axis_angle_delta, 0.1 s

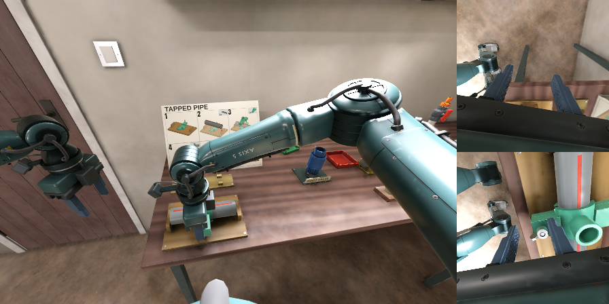R 366 56 89, -1 0 -100, 99 12 -1, 45. L 426 340 137, -1 0 -100, 99 -15 0, 60. Base. Camera 117 -5 501, 82 -5 -58, -6 -100 0

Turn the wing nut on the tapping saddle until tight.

right position: 0.2 -2.8 -0.1; rotation: -0.10 -0.92 -0.39 0.2; gripper: 4.6
left position: 0.0 0.0 0.0
base: 0.0 0.0 0.0
